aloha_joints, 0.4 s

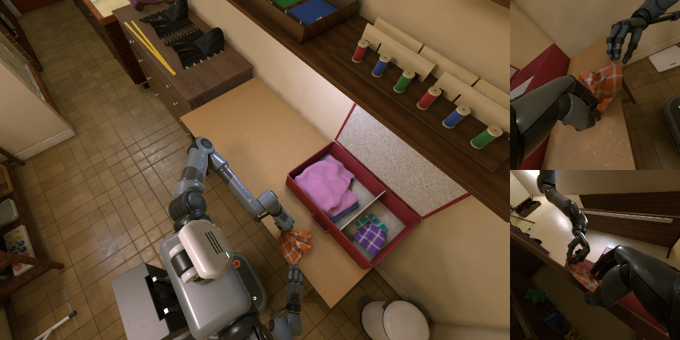R joints 17 68 -92 113 56 59 -25, 346 -111 6, 55 68 -49, 31 38 87, 36, tips 17 21 124, 26 73 125, 6 73 125, -13 40 67. L joints 42 68 -80 131 42 -36 22, 404 66 35, -3 0 -100, -45 89 1, 0, tips 18 -43 121, 24 -57 125, 6 -52 123, -14 -43 56. Torso joints 659. Base. Camera 132 -132 1218, 24 40 -88, 86 -51 0
[0.732, 1.187, -1.395, 2.279, 0.725, -0.623, 0.376, 0.00, 0.018, -0.043, 0.121, 0.024, -0.057, 0.125, 0.006, -0.052, 0.123, -0.014, -0.043, 0.056, 0.289, 1.191, -1.607, 1.967, 0.978, 1.032, -0.433, 0.37, 0.017, 0.021, 0.124, 0.026, 0.073, 0.125, 0.006, 0.073, 0.125, -0.013, 0.040, 0.067, 0.659, 0.000, 0.000, 0.000]

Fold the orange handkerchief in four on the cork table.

[0.732, 1.188, -1.395, 2.282, 0.724, -0.625, 0.377, 0.00, 0.022, -0.069, 0.108, 0.022, -0.036, 0.116, 0.006, -0.038, 0.115, -0.013, -0.042, 0.057, 0.330, 1.173, -1.600, 1.970, 1.022, 1.000, -0.441, 0.37, 0.017, 0.021, 0.124, 0.026, 0.073, 0.125, 0.006, 0.073, 0.125, -0.013, 0.040, 0.067, 0.659, 0.000, 0.000, 0.000]
